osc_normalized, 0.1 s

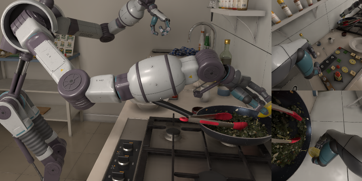R 904 -734 154, 63 -52 -58, 64 77 1, 37, tips 22 27 153, 30 83 154, 5 85 154. L 741 103 294, -9 -14 -99, -82 57 0, 7, tips 24 -38 133, 26 -78 135, 9 -54 93. Base. Camera 355 -1470 480, 14 94 -32, 99 -15 0

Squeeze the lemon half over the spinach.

[0.020, 0.085, 0.000, 0.000, 0.000, 0.000, 0.63, 0.005, 0.007, -0.002, 0.000, 0.000, 0.000, 0.000, -0.006, -0.003, 0.000, 0.000, 0.000, 0.000, 0.000, 0.000, 0.88, 0.000, 0.000, 0.000, 0.000, 0.000, 0.000, 0.000, 0.000, 0.000, 0.000, 0.000, 0.000]
